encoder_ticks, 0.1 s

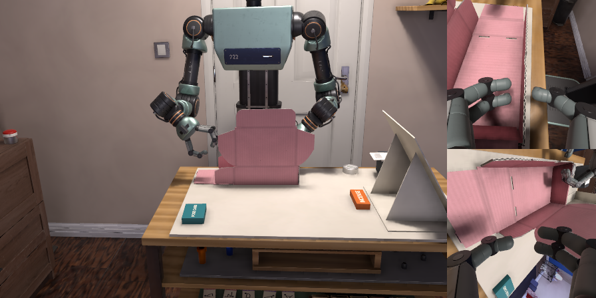R joints 7 8 102 55 -97 -78, 466 -109 120, 8 72 -69, -4 70 72, 29, tips 0 -19 129, 12 29 132, -12 24 131. L joints -16 13 117 55 -89 17, 345 122 72, 8 -69 -72, -99 -12 1, 26, tips 0 22 129, 12 -21 131, -12 -21 131. Torso joints 772. Base. Camera 1827 218 592, -93 -19 -32, -19 98 -3
2128,2139,3205,2668,942,1162,29,0,-19,129,12,29,132,-12,24,131,1863,2196,3383,2678,1038,2239,26,0,22,129,12,-21,131,-12,-21,131,772,0,0,2048

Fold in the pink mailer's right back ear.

2124,2138,3213,2663,946,1139,22,0,-19,129,12,22,131,-12,19,130,1862,2193,3371,2675,1045,2223,27,0,21,129,12,-21,132,-12,-21,131,772,0,0,2048
